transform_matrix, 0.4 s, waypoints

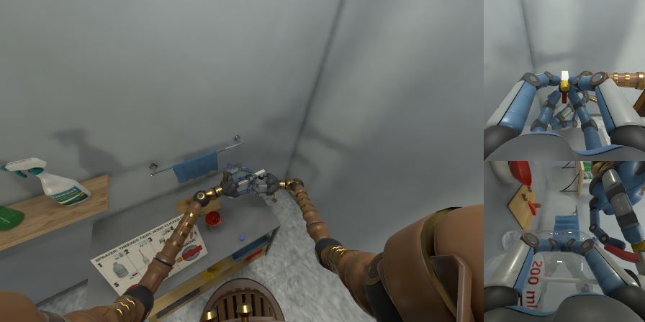R 670 -138 220, 20 98 -4, 71 -12 69, 4, tips 0 -18 174, 5 -4 173, -5 5 173, -19 1 171. L 634 -138 338, 36 -93 -2, -64 -26 73, 29, tips 0 24 179, 24 0 179, -1 -25 179, -24 0 179. Base. Camera 115 -13 1039, 67 -9 -73, -14 -99 0
right matrix: -0.673 0.711 0.204 0.670 0.169 -0.121 0.978 -0.138 0.720 0.693 -0.038 0.220; gripper: 0.004; thumb: 0.000 -0.018 0.174; index: 0.005 -0.004 0.173; middle: -0.005 0.005 0.173; ring: -0.019 0.001 0.171
left matrix: 0.680 -0.637 0.363 0.634 0.252 -0.262 -0.932 -0.138 0.688 0.725 -0.018 0.338; gripper: 0.029; thumb: 0.000 0.024 0.179; index: 0.024 0.000 0.179; middle: -0.001 -0.025 0.179; ring: -0.024 0.000 0.179
base: 0.000 0.000 0.000

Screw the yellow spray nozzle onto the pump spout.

right matrix: -0.672 0.712 0.204 0.670 0.172 -0.118 0.978 -0.138 0.720 0.693 -0.043 0.220; gripper: 0.000; thumb: 0.000 -0.008 0.168; index: -0.013 0.000 0.161; middle: 0.000 -0.013 0.160; ring: -0.009 0.000 0.166
left matrix: 0.825 -0.435 0.360 0.635 0.309 -0.184 -0.933 -0.141 0.472 0.881 -0.017 0.338; gripper: 0.024; thumb: 0.000 0.020 0.179; index: 0.019 0.000 0.179; middle: 0.000 -0.021 0.179; ring: -0.020 0.000 0.179
